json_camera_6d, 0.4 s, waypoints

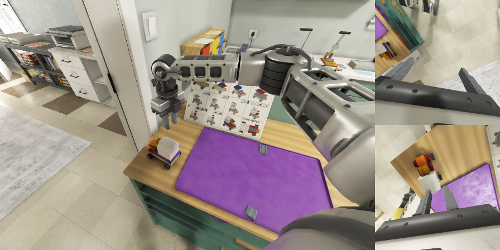R -64 -6 551, -1 73 68, 65 -51 56, 29. L -395 41 159, 0 74 67, -91 27 -30, 110. Base. Head -24 42. Camera 559, 0 -74 -67
{"right": {"position": [-0.064, -0.006, 0.551], "rotation": [-0.760, -0.445, 0.474, 0.650, -0.512, 0.561], "gripper": 0.029}, "left": {"position": [-0.395, 0.041, 0.159], "rotation": [0.407, 0.612, -0.678, -0.914, 0.273, -0.301], "gripper": 0.110}, "base": [0.000, 0.000, 0.000], "head": [-0.417, 0.735]}

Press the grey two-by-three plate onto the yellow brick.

{"right": {"position": [0.084, 0.023, 0.585], "rotation": [-0.429, -0.612, 0.664, 0.903, -0.286, 0.320], "gripper": 0.029}, "left": {"position": [-0.395, 0.041, 0.159], "rotation": [0.407, 0.612, -0.678, -0.914, 0.273, -0.301], "gripper": 0.110}, "base": [0.000, 0.000, 0.000], "head": [-0.417, 0.734]}
